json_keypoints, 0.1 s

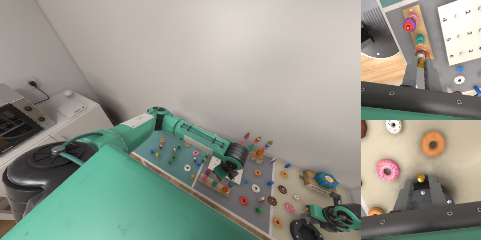R 454 -486 35, 1 0 -100, 4 -100 0, 27. L 385 -41 182, 1 0 -100, 88 -47 1, 13. Base. Camera 124 36 790, 58 33 -75, 49 -87 0
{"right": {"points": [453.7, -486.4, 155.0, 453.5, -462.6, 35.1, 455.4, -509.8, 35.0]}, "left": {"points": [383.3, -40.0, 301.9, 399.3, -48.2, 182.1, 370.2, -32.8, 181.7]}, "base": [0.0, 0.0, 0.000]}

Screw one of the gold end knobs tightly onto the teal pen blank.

{"right": {"points": [453.7, -486.3, 155.1, 453.6, -462.5, 35.1, 455.4, -509.6, 35.0]}, "left": {"points": [383.4, -39.2, 296.1, 396.8, -46.1, 176.3, 372.8, -33.5, 176.0]}}
